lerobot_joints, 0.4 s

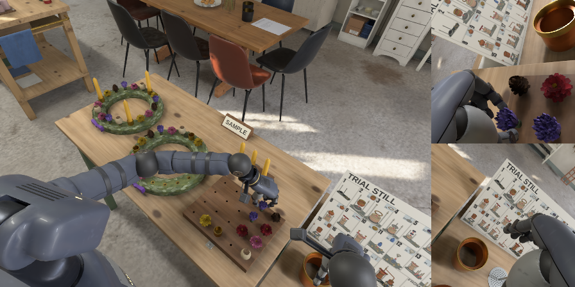R joints 91 82 -66 120 80 -83 37, 469 -364 216, 0 0 -100, 100 0 0, 96, tips 15 -12 123, 21 106 124, 4 106 125, -13 107 122, -28 104 102. L joints 70 3 -67 72 58 -67 8, 596 -125 41, 0 0 -100, -60 80 0, 16, tips 15 -25 125, 15 -69 126, 6 -44 74, -10 -40 66, -22 -39 60. Torso joints 650. Base. Camera 104 -287 869, 53 42 -73, 65 -76 4
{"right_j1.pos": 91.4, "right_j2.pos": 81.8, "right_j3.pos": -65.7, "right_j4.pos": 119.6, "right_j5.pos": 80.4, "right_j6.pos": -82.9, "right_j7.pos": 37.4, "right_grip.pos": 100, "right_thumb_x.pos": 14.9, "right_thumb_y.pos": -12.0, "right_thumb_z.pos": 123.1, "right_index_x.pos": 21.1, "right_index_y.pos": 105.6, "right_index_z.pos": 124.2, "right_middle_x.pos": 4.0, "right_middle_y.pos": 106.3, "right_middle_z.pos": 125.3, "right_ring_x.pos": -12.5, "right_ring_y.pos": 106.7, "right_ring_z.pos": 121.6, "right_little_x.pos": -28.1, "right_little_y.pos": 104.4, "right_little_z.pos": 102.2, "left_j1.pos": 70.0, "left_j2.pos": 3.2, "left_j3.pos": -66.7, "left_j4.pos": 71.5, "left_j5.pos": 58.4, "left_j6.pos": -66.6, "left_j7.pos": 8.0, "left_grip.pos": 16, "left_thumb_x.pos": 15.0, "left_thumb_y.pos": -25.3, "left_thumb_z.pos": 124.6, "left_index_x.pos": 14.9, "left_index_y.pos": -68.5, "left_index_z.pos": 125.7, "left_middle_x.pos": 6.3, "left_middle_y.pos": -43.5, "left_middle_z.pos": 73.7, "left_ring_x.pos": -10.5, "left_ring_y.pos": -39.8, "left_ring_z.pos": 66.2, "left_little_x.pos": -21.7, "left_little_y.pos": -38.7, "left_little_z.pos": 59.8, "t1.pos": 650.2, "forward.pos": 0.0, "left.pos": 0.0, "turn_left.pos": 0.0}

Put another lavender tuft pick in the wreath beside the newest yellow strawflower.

{"right_j1.pos": 91.4, "right_j2.pos": 81.8, "right_j3.pos": -65.7, "right_j4.pos": 119.6, "right_j5.pos": 80.4, "right_j6.pos": -82.9, "right_j7.pos": 37.4, "right_grip.pos": 100, "right_thumb_x.pos": 14.9, "right_thumb_y.pos": -12.0, "right_thumb_z.pos": 123.1, "right_index_x.pos": 21.1, "right_index_y.pos": 105.6, "right_index_z.pos": 124.3, "right_middle_x.pos": 3.9, "right_middle_y.pos": 106.3, "right_middle_z.pos": 125.3, "right_ring_x.pos": -12.6, "right_ring_y.pos": 106.7, "right_ring_z.pos": 121.6, "right_little_x.pos": -28.1, "right_little_y.pos": 104.3, "right_little_z.pos": 102.2, "left_j1.pos": 70.4, "left_j2.pos": 3.1, "left_j3.pos": -66.4, "left_j4.pos": 71.6, "left_j5.pos": 58.6, "left_j6.pos": -67.1, "left_j7.pos": 8.1, "left_grip.pos": 0, "left_thumb_x.pos": 16.0, "left_thumb_y.pos": -34.4, "left_thumb_z.pos": 122.1, "left_index_x.pos": 15.9, "left_index_y.pos": -60.2, "left_index_z.pos": 123.7, "left_middle_x.pos": 6.3, "left_middle_y.pos": -43.5, "left_middle_z.pos": 70.7, "left_ring_x.pos": -9.4, "left_ring_y.pos": -39.8, "left_ring_z.pos": 63.2, "left_little_x.pos": -20.5, "left_little_y.pos": -39.9, "left_little_z.pos": 56.4, "t1.pos": 650.2, "forward.pos": 0.1, "left.pos": 0.0, "turn_left.pos": 0.0}
